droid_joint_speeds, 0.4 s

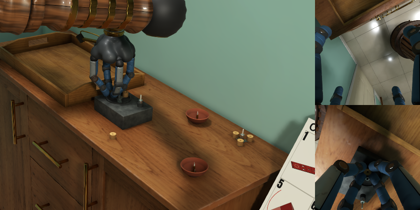R joints 10 80 -100 78 -98 78 -91, 705 87 69, 0 0 -100, 94 -34 0, 14, tips 0 -16 179, 17 0 179, -1 18 179, -18 -1 179. L joints -17 102 81 119 -102 -94 2, 476 556 365, 5 -3 -100, 26 -96 4, 195, tips 0 110 179, 110 0 179, 0 -110 179, -110 0 179. Torso joints 399. Camera -202 -1023 758, 63 63 -45, 73 -68 7

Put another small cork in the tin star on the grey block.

[0.00, 0.00, 0.00, 0.00, 0.00, 0.00, 0.00, 0.88, 0.000, -0.012, 0.001, 0.012, 0.000, 0.001, 0.000, 0.012, 0.000, -0.012, 0.000, 0.001, 0.00, 0.00, 0.00, 0.00, 0.00, 0.00, 0.00, 0.00, 0.000, 0.000, 0.000, 0.000, 0.000, 0.000, 0.000, 0.000, 0.000, 0.000, 0.000, 0.000, 0.000]
